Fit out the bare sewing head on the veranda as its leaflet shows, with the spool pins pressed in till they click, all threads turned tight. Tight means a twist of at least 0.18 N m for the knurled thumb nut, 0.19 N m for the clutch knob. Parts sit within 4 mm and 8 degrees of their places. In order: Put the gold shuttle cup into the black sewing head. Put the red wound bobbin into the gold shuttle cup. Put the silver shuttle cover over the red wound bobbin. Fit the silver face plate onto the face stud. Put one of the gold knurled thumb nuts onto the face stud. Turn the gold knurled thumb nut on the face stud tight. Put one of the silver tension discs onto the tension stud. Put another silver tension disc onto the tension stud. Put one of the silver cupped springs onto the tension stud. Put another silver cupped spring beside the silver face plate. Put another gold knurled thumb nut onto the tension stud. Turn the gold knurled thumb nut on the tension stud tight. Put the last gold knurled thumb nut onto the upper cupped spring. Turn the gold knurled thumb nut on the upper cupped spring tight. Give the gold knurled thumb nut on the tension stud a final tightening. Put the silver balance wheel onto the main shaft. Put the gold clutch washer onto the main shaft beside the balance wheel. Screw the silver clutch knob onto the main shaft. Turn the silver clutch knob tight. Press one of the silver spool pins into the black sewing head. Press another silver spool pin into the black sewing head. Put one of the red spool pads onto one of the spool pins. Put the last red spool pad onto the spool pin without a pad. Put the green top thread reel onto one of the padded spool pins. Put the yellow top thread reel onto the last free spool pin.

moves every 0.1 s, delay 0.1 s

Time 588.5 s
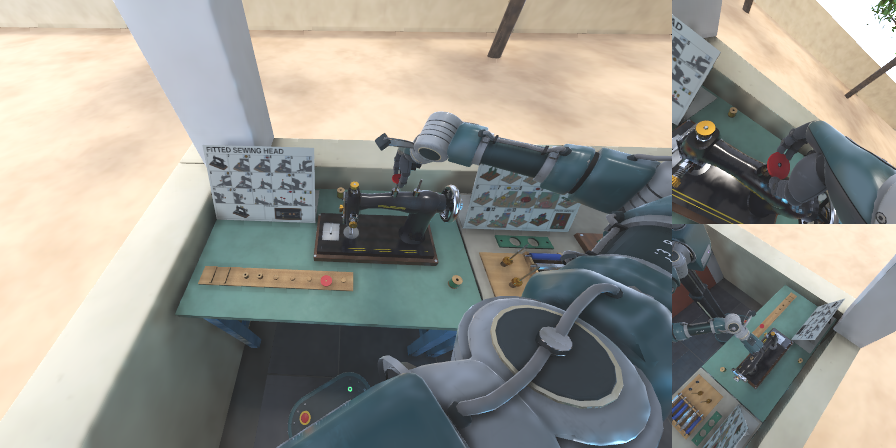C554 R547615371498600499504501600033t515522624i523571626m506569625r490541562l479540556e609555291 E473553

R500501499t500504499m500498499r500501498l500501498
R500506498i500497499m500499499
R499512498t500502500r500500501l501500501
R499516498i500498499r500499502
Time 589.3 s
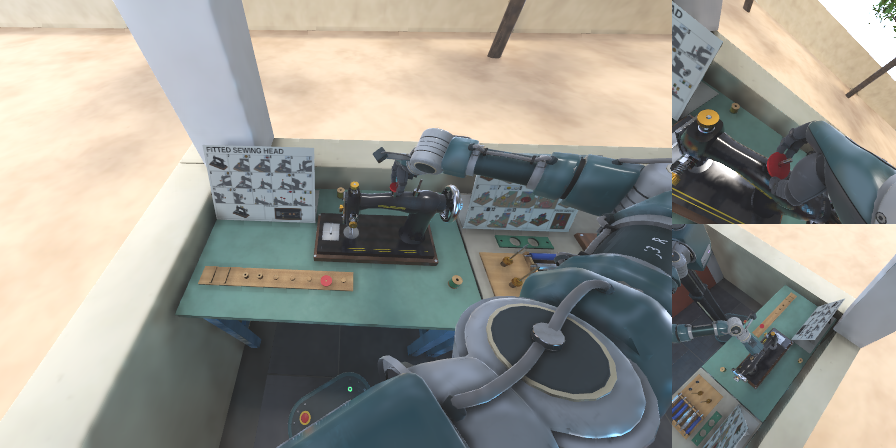C554 R547624371498600499504501600032t515523624i524570625m506569625r490541561l479540555e609556292 E473553

Rt500506499m500498499l500501498
R500500498t500504499i499497500m500499499r499500499l500500499
Rt500503500r499500501l500500501
Rt500502500i499498500m500499500
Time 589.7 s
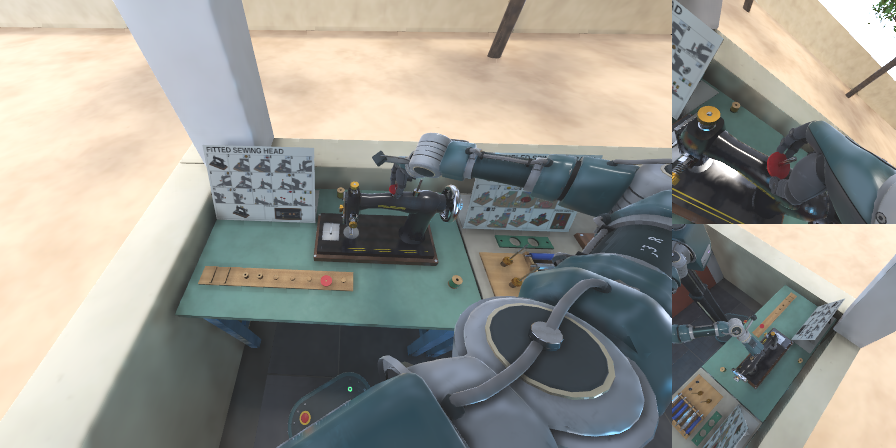C554 R547626371498600499504501600033t515522625i524571625m506569625r490542558l478541553e608556292 E473553

R499498499t500501500i500499500r501500500l501500500
Rt500500499i501500500m500501500l500500499
Rt500499500i501501500
R500498498t500499500i500502500m500502500
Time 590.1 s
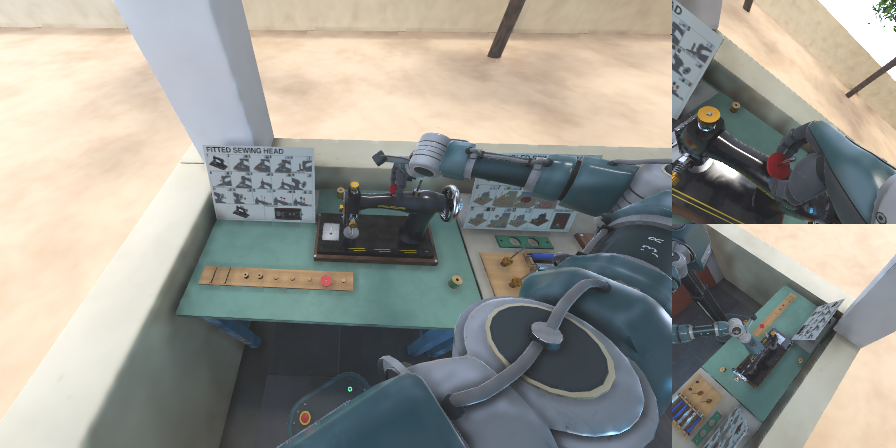C554 R547626371498600499504501600035t515521624i525572626m506570625r491541559l478540553e608556292 E473553

Rt500498500i500503499m500503500
R500497498t500495500i500506500m500507500r500500501l500500501
R499489499t500492500i500508500m500509500r499500503
R499478499r499500504l500500502
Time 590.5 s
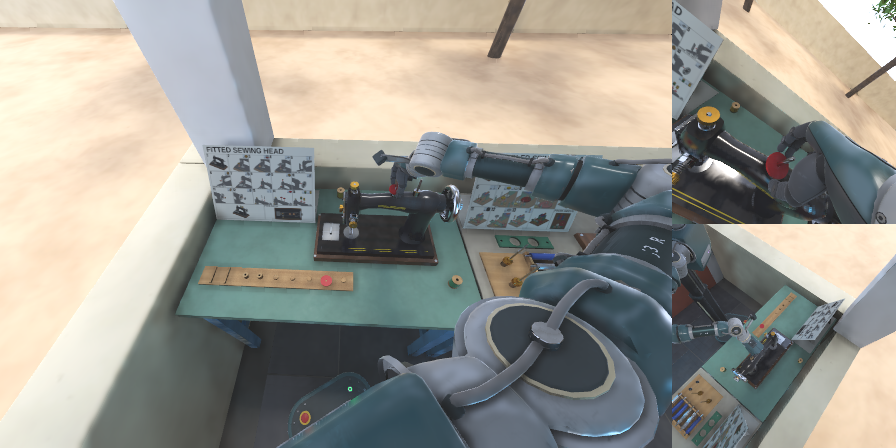C554 R547625371498600499504501600043t515518625i524576625m506575625r491541559l478540554e609556292 E473553

R499467498i499503500
R498462497500499500500r500500502l500500502
R495469494500498500500r500500502
R490481491500496500500r500500502l500500502
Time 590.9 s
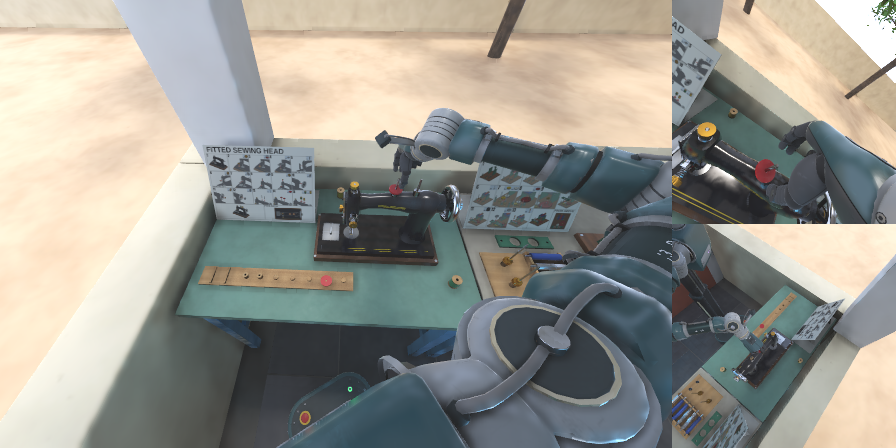C554 R547612371498600500503500600053t515513625i524581625m506581625r490541563l478540556e610554291 E473553

R482497484500493500500
R474509478501491500500r500499501l501500502
R469521473501489499500r500499501
R467528471500487499500
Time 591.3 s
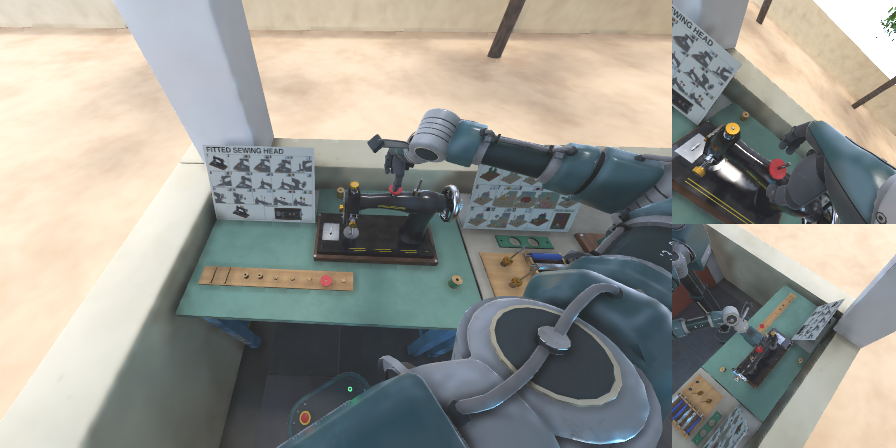C554 R539612364498600500493499600053t515512625i524581625m506581625r490541565l478540558e610554290 E473553

R466533471500487500500r500500501l500499501
R467534471500487500500r500500501
R468536472500488500500
R468536473500488500500
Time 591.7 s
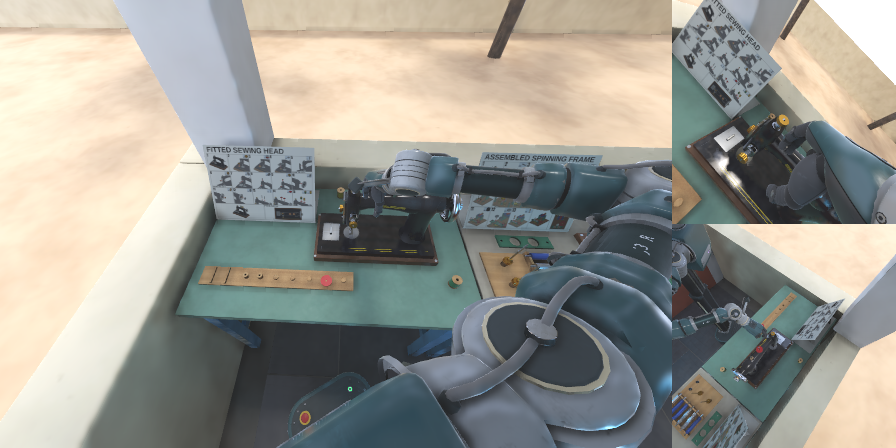C554 R525626353499600500474500597053t515512625i524581626m506581625r490540566l478539559e607557294 E473553

R469537474500487500500
R470538474500487500500e486517514
R471540475500487500500e484517515
R471540476501488500500
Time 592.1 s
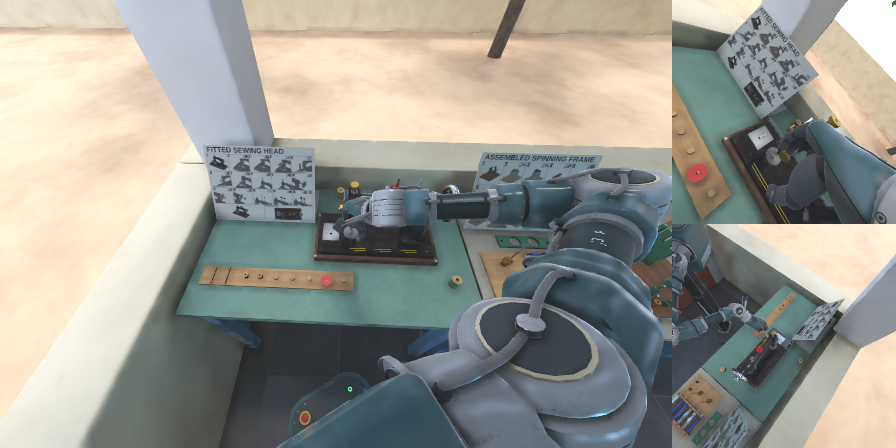C554 R512644341500600500455500589053t515512625i524581626m506581625r490540566l478539559e600567302 E473553

R471541477500488500500
R472542477500488500500
R475543479500488500500
R477545480500490500500
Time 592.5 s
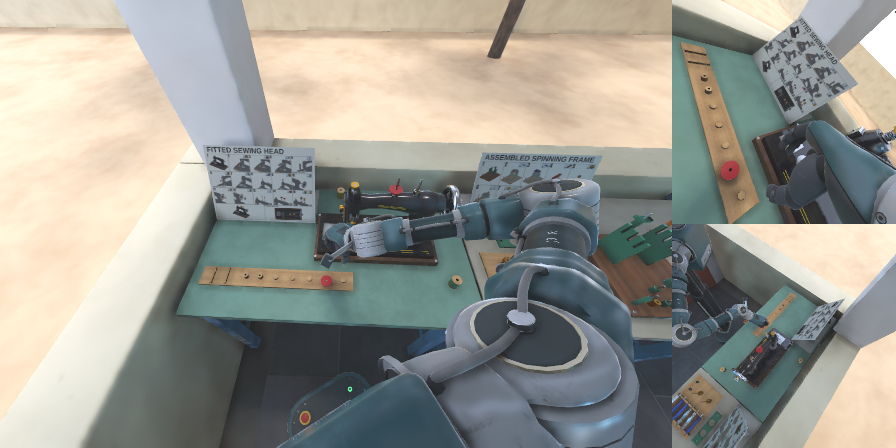C554 R500662332500600500440500580053t515512625i524581626m506581625r490540566l478539559e591578307 E473553

R481546483500492500500
R484546487500493500500e479527503
R490538492501495500500e484520502
R495527495
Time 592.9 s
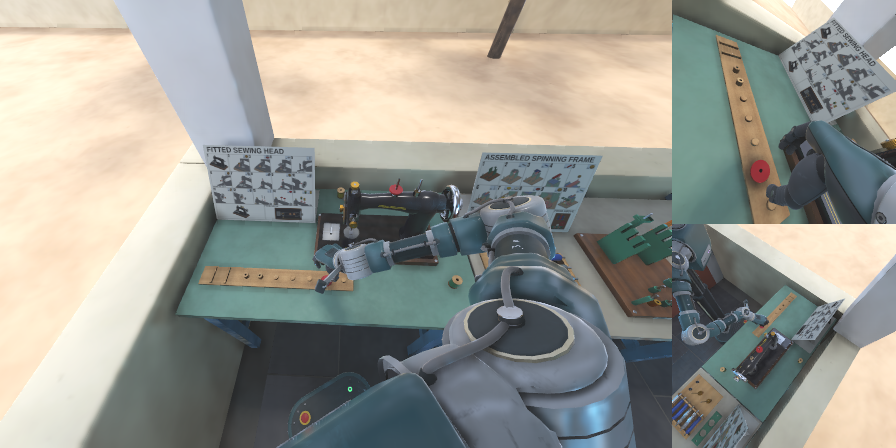C554 R494679327500600499432501574053t515512625i524581626m506581625r490540566l478539559e585587308 E473553

R499513497
R500504498500500500500
hold
hold
hold
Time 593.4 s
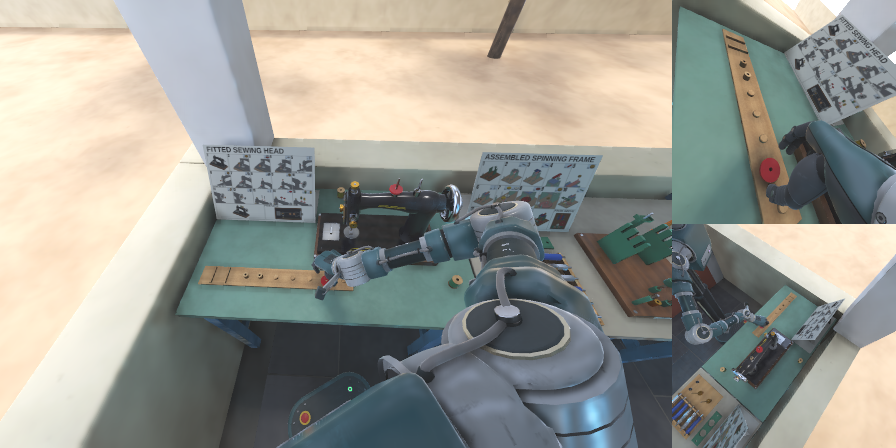C554 R494684326500600500432500573053t515512625i524581626m506581625r490540566l478539559e582591308 E473553

hold
R500499500
hold
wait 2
R500508499t500501500
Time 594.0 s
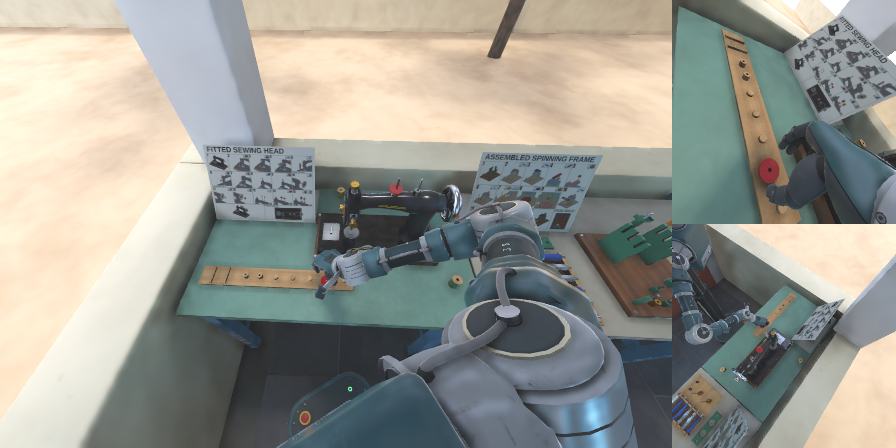C554 R494683326500600500432500573053t515512625i524581626m506581625r490540566l478539559e582591308 E473553

R500517499
R500521499
R500519499
R500512499
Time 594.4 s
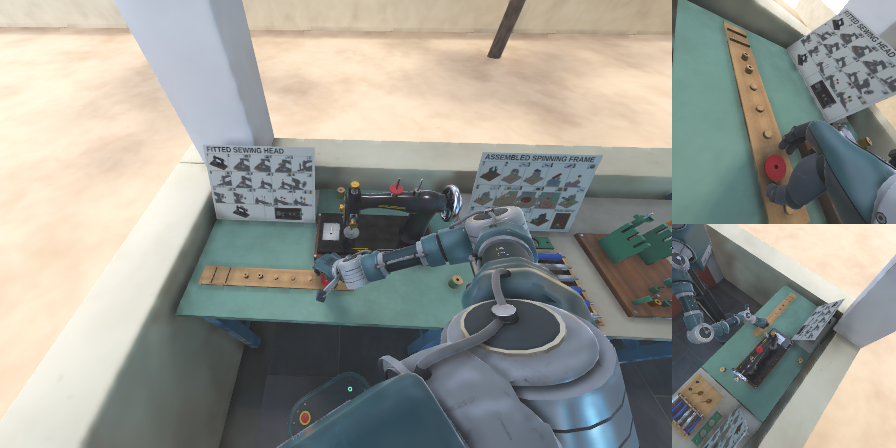C554 R494690326500600500432500573053t515513625i524581626m506581625r490540566l478539559e580594307 E473553

hold
hold
hold
Rt500505500i500494500m500494500
R499498499t500510500i500490500m500490500
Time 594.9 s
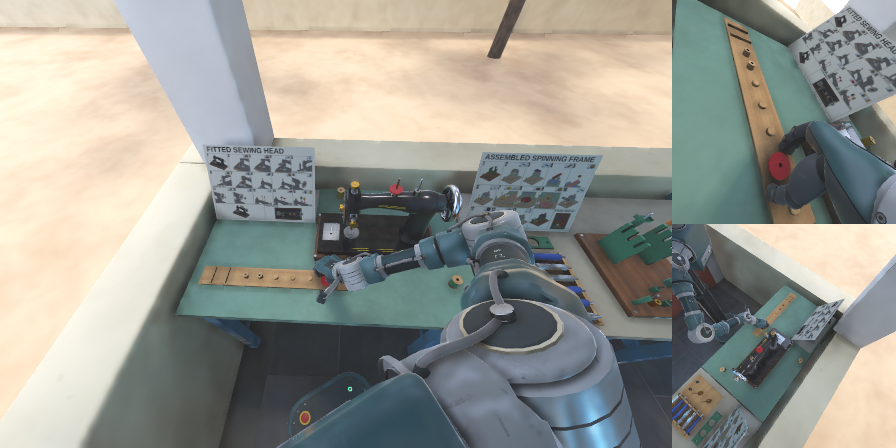C554 R494692326500600500432500573052t515513625i523581626m506580625r490540566l478539559e579596306 E473553

Rt500505500i500498500m500498500r500500499l501500500
Rt500501500i500498500m500499500r500499500
Rt500503500i500497500m500497500r500499500
Rt500503499i500496499m500496499r500500499
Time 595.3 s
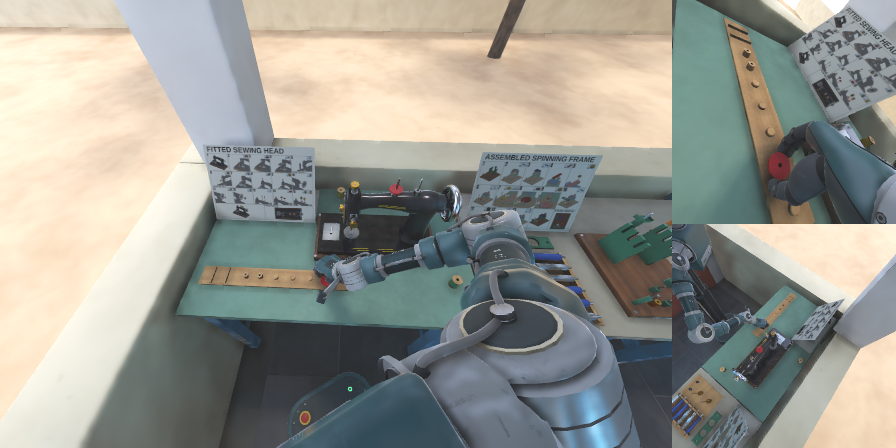C554 R494692326500600500432500573039t515519625i524574626m506574625r490540566l479539559e580596306 E473553

Rt500502500i500498500m500498500r500501500
Rt500502500i500499500m500499500
Rt500506499i500496500m500498500r500500499l500500499
Rt501509498i500495499m500496499r500500497l500500497
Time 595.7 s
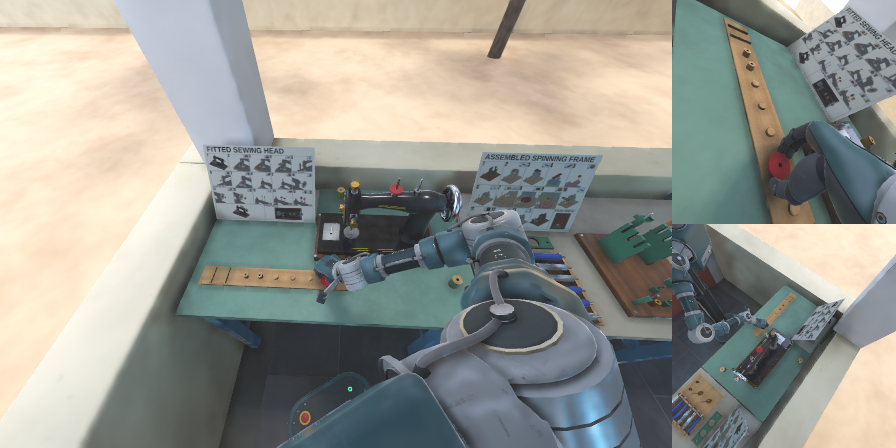C554 R494692326500600500432500573035t515521625i524572626m506572625r490540566l479539559e579596306 E473553

hold
Rt501508499i499494499m500496499r500500497
R500493499t500506499i499495499r500500497l501501498
R501482499500501500500t500505499i499496499m500498499l501501498
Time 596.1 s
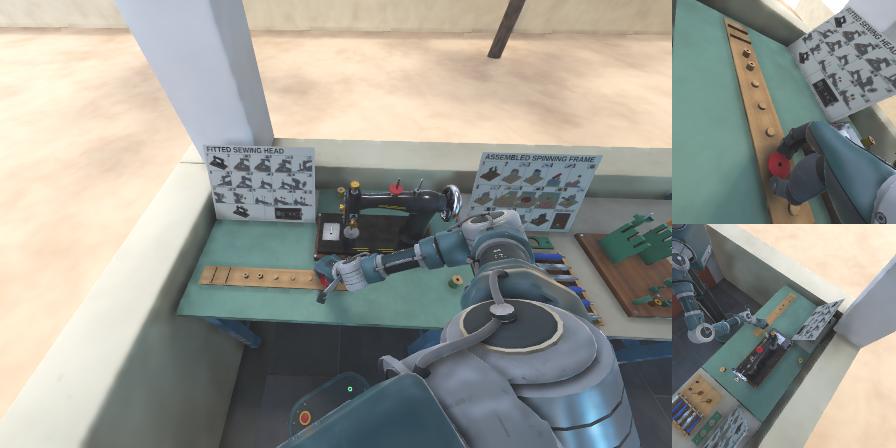C554 R494691326500600500432500573032t515523624i524571625m506570625r490540562l479540556e580595306 E473553

R506467502500503500500r500500497l500501498
R512455504500506500500m500499500r500501498e519471503
R519448508500509500500l500500499
R523448510500512500500t500507499m500498500
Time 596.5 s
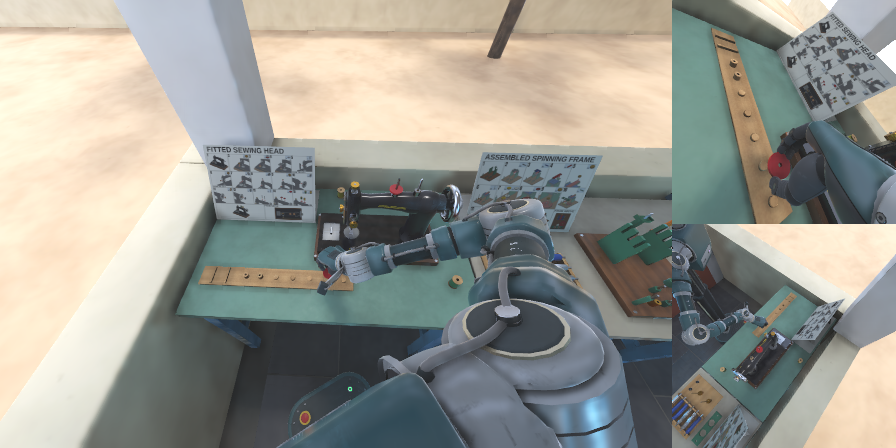C554 R497677328500600500436500577033t515523624i524571625m506570625r490541559l479541554e585589307 E473553

R527450512500514500500t501508499i500495499m500497499r499501498l500501499
R530452513500515500500t501509499m500496499l500501498
R532453514499516500500
R533455515499516499500t501508498m500497499r500501498
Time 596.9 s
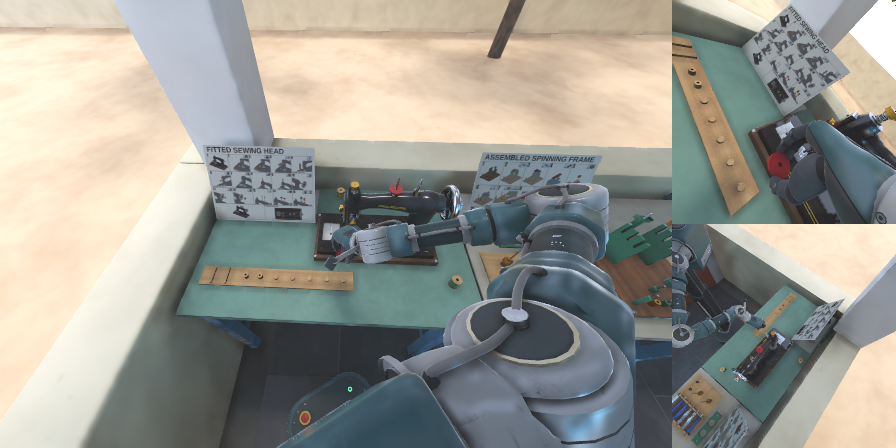C554 R509657334499600500454500589032t515523624i524571625m506570625r490542558l478541552e596576304 E473553

R533455516500517499500t500506499i499496500r500501499
R533456517500517500500t500505499i499497500m500499500r500501500
R534457518500518500500r500500502l501499501
R535458520500519500500t500504499l501499502
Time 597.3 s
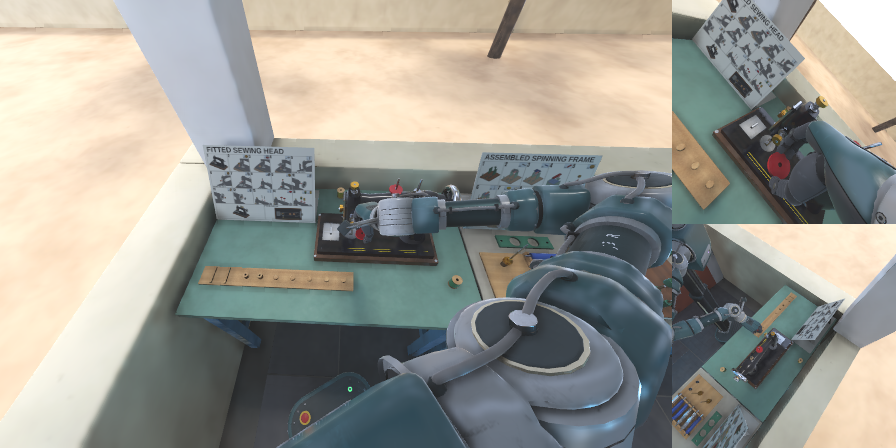C554 R523638342499600500477500597033t515523624i524571626m506570625r490542557l478542552e605563297 E473553

R535459521500519500500t500503499i500497499r500499503l500499502
R535460522500520500500t500502500i500498500m500499500l500499502
R536461524500520499500t500504500r500499502l500499502
R536462525500521499500t501506499i499497499m500498499
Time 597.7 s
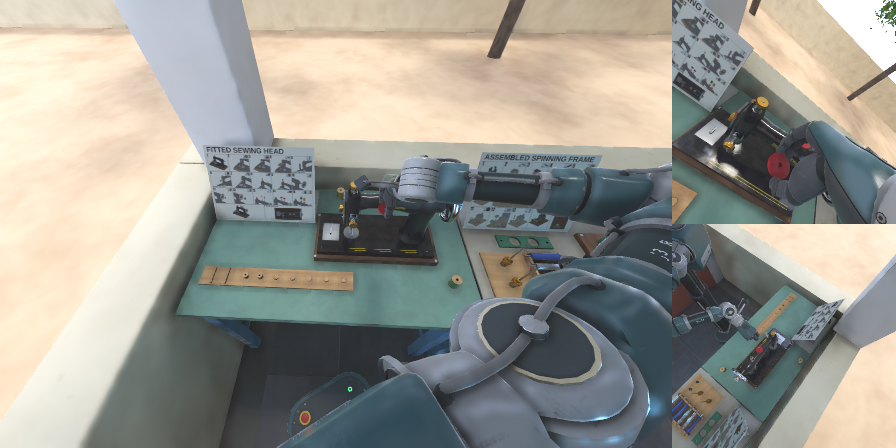C554 R540619353499600500509500600034t515522624i524571626m506570626r490541560l478540555e611554289 E473553

R537463526500521499500t501505499
R537465527500522500500l501501500
R536470527500521500500m500499500
R533478525500520499500t500506499i500496500r500501499
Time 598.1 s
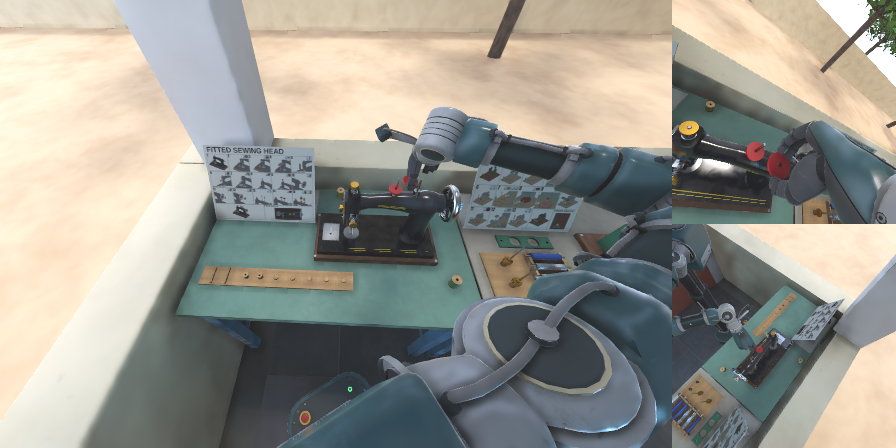C554 R554607363499600499535501593033t515522624i523571625m506570625r490541561l479540555e611552288 E473553

R525489519500516499500t500507499m500498500l500500499
R515501511500510499500m500498499r500501498
R507506504t500505499l500500499
R503504499501501499500t500504499i499497499
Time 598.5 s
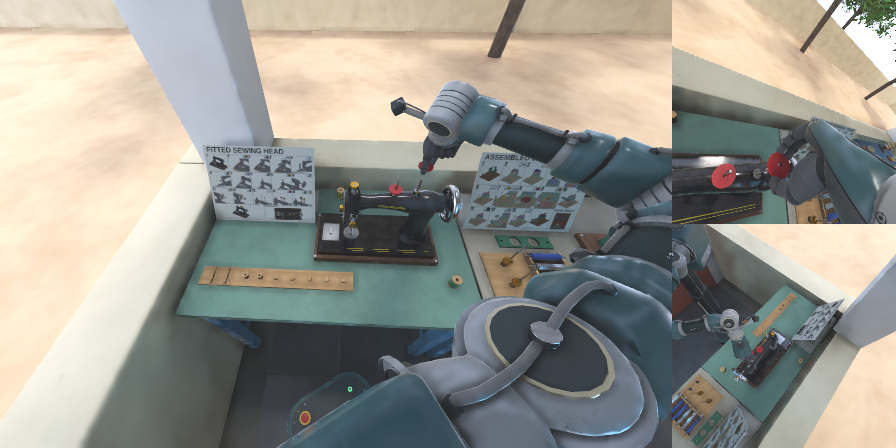C554 R563604370500600499553501585033t515523624i524571626m506570625r490542560l479540554e610553290 E473553

R500500498r500499500
Rm500499500r500499501l500500501
hold
Rt501506500i500496500
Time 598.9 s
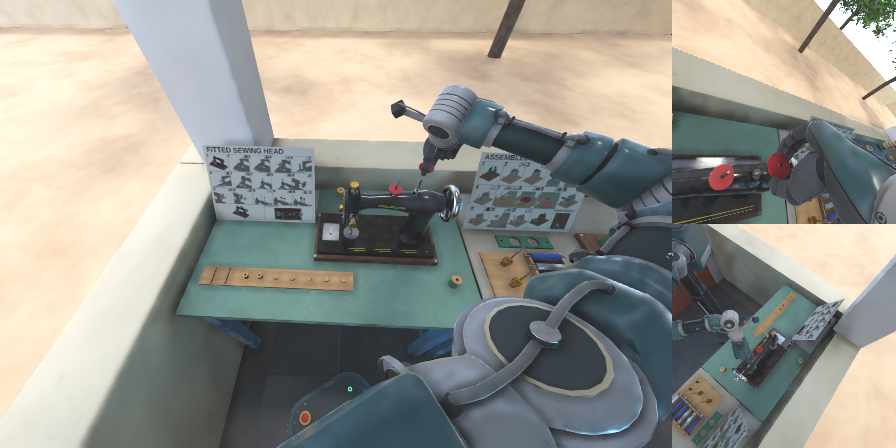C554 R563604371500600500553500585033t515522624i523571625m506570625r490541560l478540554e610554290 E473553

R500500499t501506499m500498499r500501499l501500499
R499507498i500496499
R499515498501500500500t500504499
R499520498502500499500i500497499m500499500
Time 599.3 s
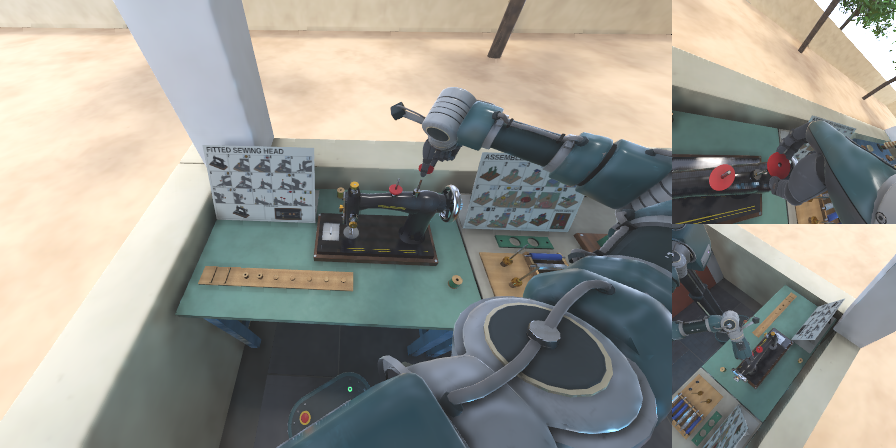C554 R563607371500600500553500585033t515523624i524571626m506570625r490542559l479540554e610554290 E473553

R499520498r500500501l500500501
R499515498t500506499
R499510498r499500500
R500505499t501506499i499496499m500498499l500500499
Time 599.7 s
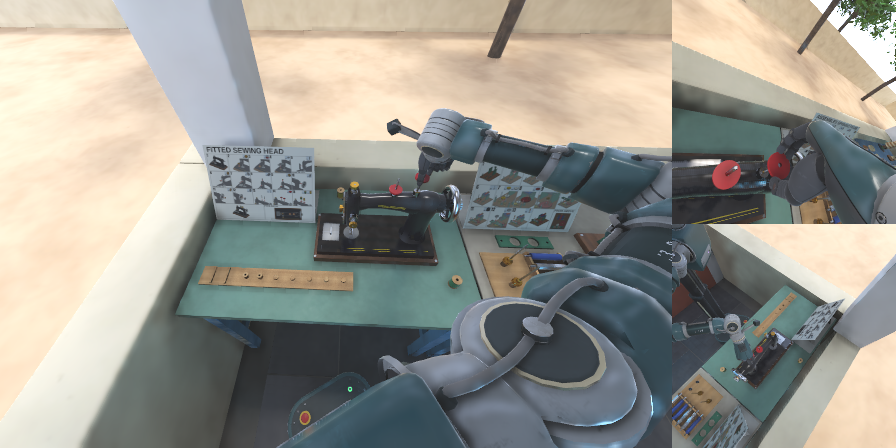C554 R563614370501600501553498585033t515523624i524571625m506570625r490542560l479540555e610555290 E473553

R500504499r500500499
hold
hold
R499499498
